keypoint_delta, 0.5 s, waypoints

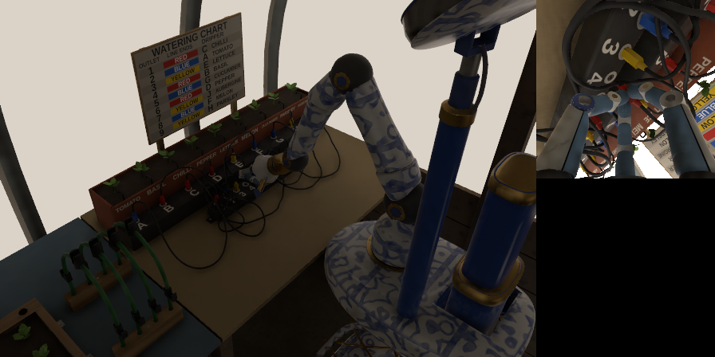R -79 958 1242, -57 63 52, -47 -78 42, 2, tips 0 -4 143, 12 4 145, -10 4 145. Base. Camera 1037, -1 62 79, 100 1 0

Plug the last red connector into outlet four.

R499503501500499501504506497t500508495i482493489m519492487 B500500500
